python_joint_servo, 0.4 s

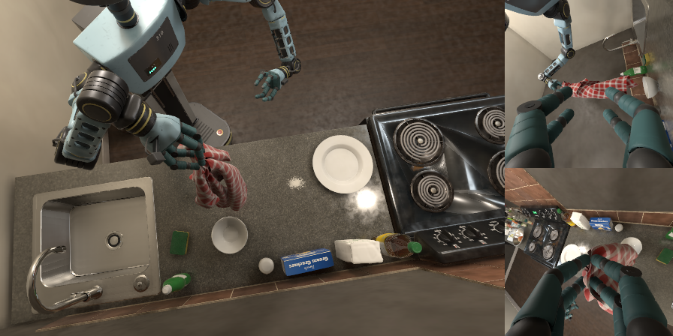R joints 122 38 -63 74 -97 106 -22, 542 -227 1548, 63 12 -77, -37 -83 -43, 0, tips 19 -5 132, 19 11 132, -19 8 132, -19 -9 132. L joints 73 50 -123 71 31 93 21, 444 172 1128, -7 -94 34, 31 -34 -89, 44, tips 19 30 131, 19 -30 131, -19 -30 131, -19 30 131. Torso joints 857. Camera 740 -278 2153, -13 17 -98, 81 59 -1
right.servo_j([2.126, 0.659, -1.092, 1.288, -1.692, 1.849, -0.386])
right.gripper.move(0.000)
right.move_thumb(0.019, -0.005, 0.132)
right.move_index(0.019, 0.011, 0.132)
right.move_middle(-0.019, 0.008, 0.132)
right.move_ring(-0.019, -0.009, 0.132)
left.servo_j([1.272, 0.876, -2.139, 1.237, 0.537, 1.621, 0.366])
left.gripper.move(0.044)
left.move_thumb(0.019, 0.030, 0.131)
left.move_index(0.019, -0.030, 0.131)
left.move_middle(-0.019, -0.030, 0.131)
left.move_ring(-0.019, 0.030, 0.131)
torso.move(0.857)

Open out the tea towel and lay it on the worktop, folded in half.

right.servo_j([2.314, 0.532, -1.199, 1.224, -1.470, 1.861, -0.051])
right.move_thumb(0.019, 0.023, 0.115)
right.move_index(0.019, -0.028, 0.106)
right.move_middle(-0.019, -0.029, 0.105)
right.move_ring(-0.019, 0.029, 0.106)
left.servo_j([1.082, 0.716, -2.055, 1.049, 0.656, 1.763, 0.662])
torso.move(0.858)
